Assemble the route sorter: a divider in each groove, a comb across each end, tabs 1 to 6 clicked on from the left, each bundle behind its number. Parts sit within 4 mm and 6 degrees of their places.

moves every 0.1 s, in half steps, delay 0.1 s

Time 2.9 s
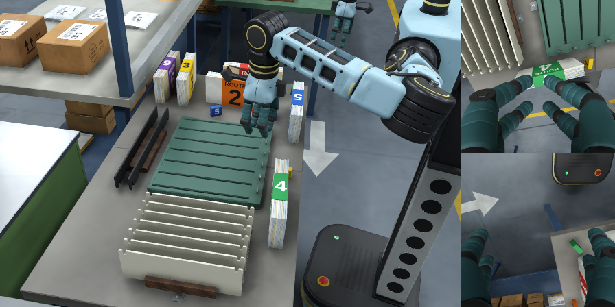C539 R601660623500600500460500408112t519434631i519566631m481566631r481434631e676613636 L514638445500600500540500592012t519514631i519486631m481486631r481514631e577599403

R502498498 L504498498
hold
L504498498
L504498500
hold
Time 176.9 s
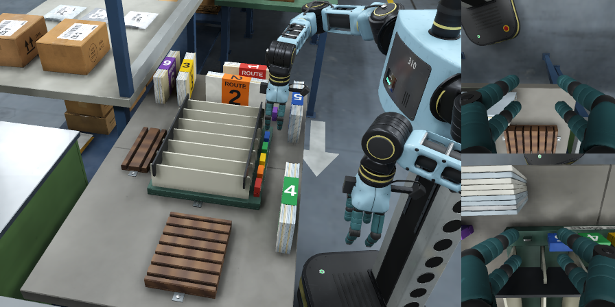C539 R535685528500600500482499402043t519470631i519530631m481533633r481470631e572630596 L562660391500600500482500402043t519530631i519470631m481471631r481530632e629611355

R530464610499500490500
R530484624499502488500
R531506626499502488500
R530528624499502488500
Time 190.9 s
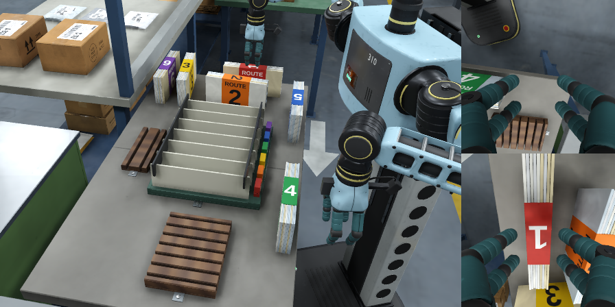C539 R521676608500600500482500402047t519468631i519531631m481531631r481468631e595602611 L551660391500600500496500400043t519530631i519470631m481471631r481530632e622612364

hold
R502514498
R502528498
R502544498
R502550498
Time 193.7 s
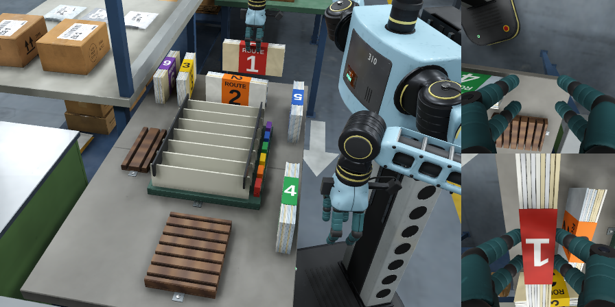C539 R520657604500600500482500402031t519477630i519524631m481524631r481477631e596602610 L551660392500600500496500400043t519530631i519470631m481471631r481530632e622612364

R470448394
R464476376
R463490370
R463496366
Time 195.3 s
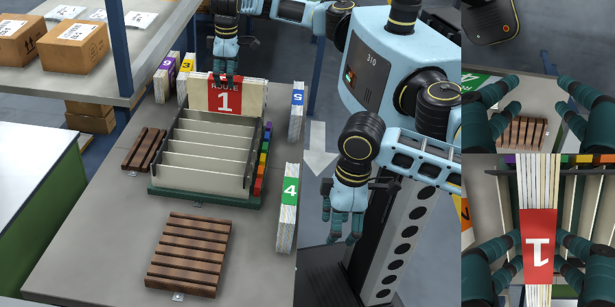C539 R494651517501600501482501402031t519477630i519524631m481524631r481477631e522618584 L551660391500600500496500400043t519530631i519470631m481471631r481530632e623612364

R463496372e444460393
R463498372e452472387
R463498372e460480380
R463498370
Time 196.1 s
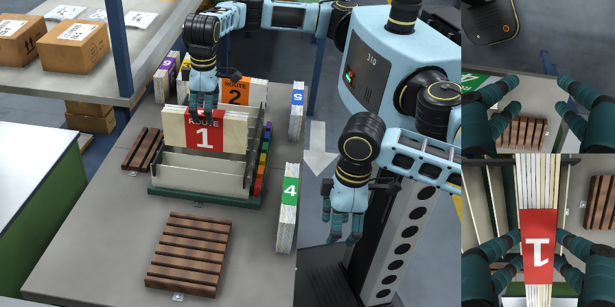C539 R481652474501600501482501402031t519477630i519524631m481524631r481477631e510611543 L551660391500600500496500400043t519530631i519470631m481471631r481530632e623612364

R491506472
hold
hold
hold
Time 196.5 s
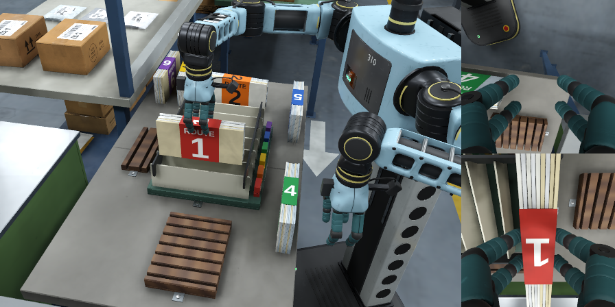C539 R480653470500600500482501402031t519477630i519524631m481524631r481477631e510612539 L551660391500600500496500400043t519530631i519470631m481471631r481530632e623612364

hold
Rt500509498r500515496
hold
R502496504
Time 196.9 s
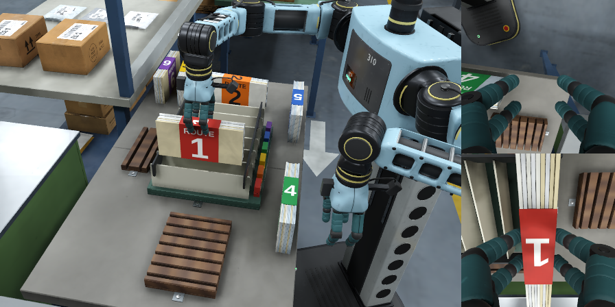C539 R480653469500600500482500402031t519477631i519524631m481524631r481477631e510612539 L551660391500600500496500400043t519530631i519470631m481471631r481530632e623612364

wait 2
Rt500508498i500485496m500485496r500514496
Rm500486496r500513496
Ri500486496
hold
R504506504
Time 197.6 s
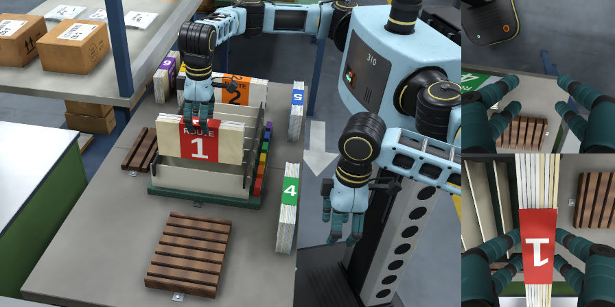C539 R480653470500600500482500402031t519477631i519524631m481524631r481476631e510612539 L551660391500600500496500400043t519530631i519470631m481471631r481530632e623612364

R504522506
R504548506500502500500
R504576504t500507498i500487496m500487496r500512497
R504590504e500540506
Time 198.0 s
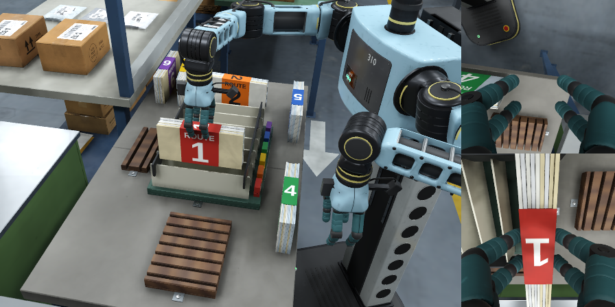C539 R480660470500600500482500402031t519477631i519524631m481524631r481476631e510615540 L551660391500600500496500400043t519530631i519470631m481471631r481530632e623612364

R502594504e502540506
R502580504t500508498r500513496e502530504
R502562502
R504542502
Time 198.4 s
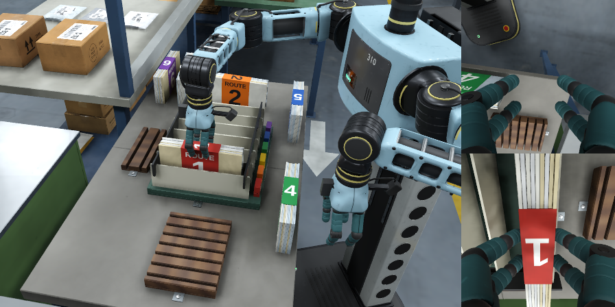C539 R480675470500600501482501402031t519476631i519524631m481524631r481476631e510621541 L551660391500600500496500400043t519530631i519470631m481471631r481530632e623612364

R504526502
R504514502
hold
R502500502
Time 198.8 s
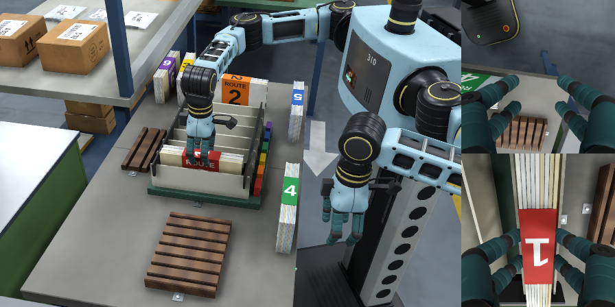C539 R480679470500600500482500402031t519476631i519524631m481524631r481476631e510623541 L551660391500600500496500400043t519530631i519470631m481471631r481530632e623612364

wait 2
Rt500504499i500493498m500493498r500507498
Rt500501500i500501500m500501500r500501500
Rt500498500i500502500m500502500r500498500
Rt500496500i500503500m500503500r500497500
Rt500497500r500497500
Ri500502500m500502500
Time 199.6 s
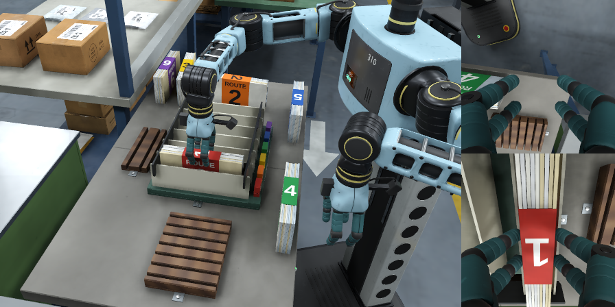C539 R480679470500600500482500402038t519473631i519527631m481527631r481473631e510623541 L551660391500600500496500400043t519530631i519470631m481471631r481530632e623612364

hold
R502500504r500499500
Rt500499500i500501500m500501500
hold
R502486502
R502464502
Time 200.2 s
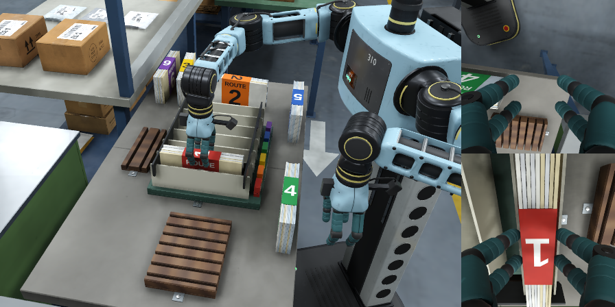C539 R480679470500600500482500402040t519472631i519528631m481528631r481472631e510623541 L551660391500600500496500400043t519530631i519470631m481471631r481530632e623612364

R505452516t500496500i500504500m500504500r500496500
R510458543
R515474563500516500500
R516486569500542500500
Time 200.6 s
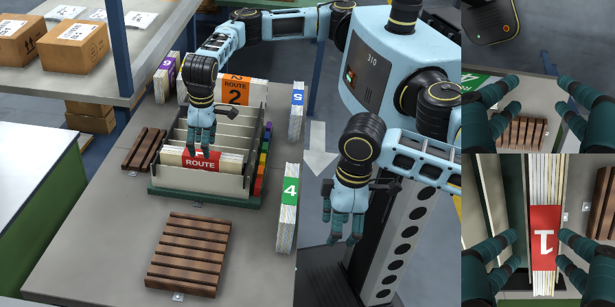C539 R481672475500600500480500402046t519468631i519531631m481531631r481469631e510621547 L551660391500600500496500400043t519530631i519470631m481471631r481530632e623612364

R516492571500566500500
R518496573500578498500e508498569
R520498579500584498500
R521500589500584498500
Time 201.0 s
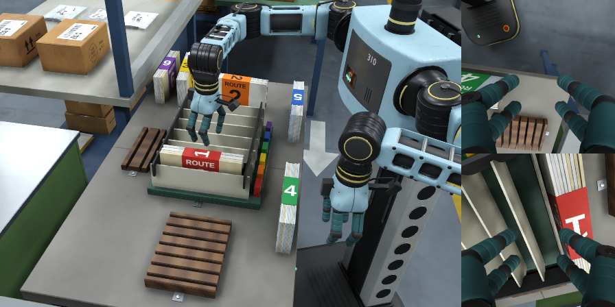C539 R484671487499600500442500419047t519468631i519532631m481531631r481468631e511621559 L551660391500600500496500400043t519530631i519470631m481471631r481530632e623612364

R523500597500584498500
R525500603500584498500
R526500606500586498500
R526500606500586500500
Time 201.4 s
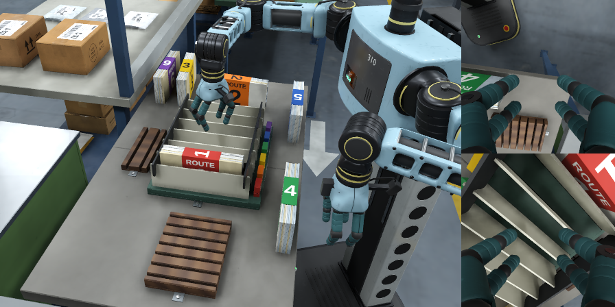C539 R488671504500600499410499456047t519468631i519532631m481532631r481468631e517621575 L551660391500600500496500400043t519530631i519470631m481471631r481530632e623612364

R526500606502586498500
R524500607502584498500
R524500607500584498500
R526500608500584498500e570486578
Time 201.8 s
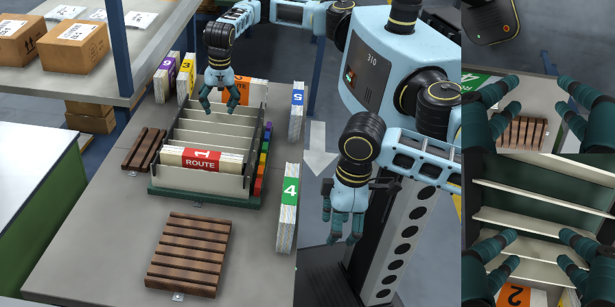C539 R492671522499600499400499505047t519468631i519532631m481532631r481468631e527621590 L551660391500600500496500400043t519530631i519470631m481471631r481530632e623612364

R526500606500584498500
R526498606502584498500
R526500606502584498500
R526500606502584500500
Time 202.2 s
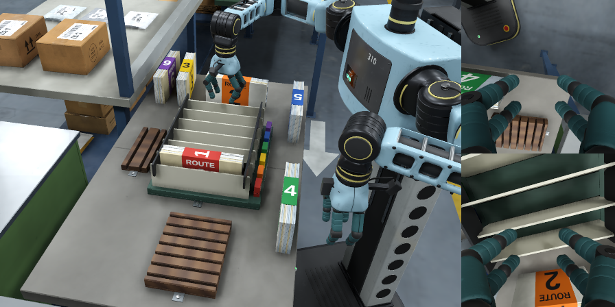C539 R496671540500600500415500552047t519468631i519532631m481532631r481468631e540619602 L551660391500600500496500400043t519530631i519470631m481471631r481530632e623611364

R524500605500584500500
R524498605500584500500
R525498601500584498500
R525500599502584498500
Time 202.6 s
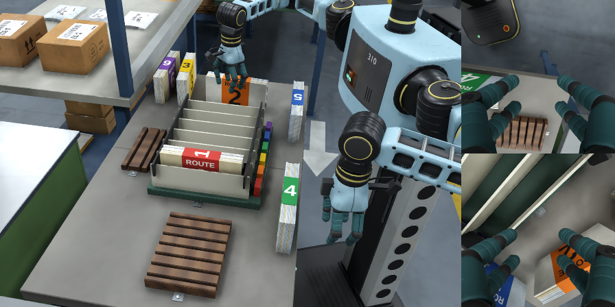C539 R500671557499600499450500587047t519468631i519532631m481532631r481468631e556616610 L551660391500600500496500400043t519530631i519470631m481471631r481530632e623611364

R523502593502584498500
R522502585502582500500
R520504577502582500500e559496513
R518506569500580500500e552496507
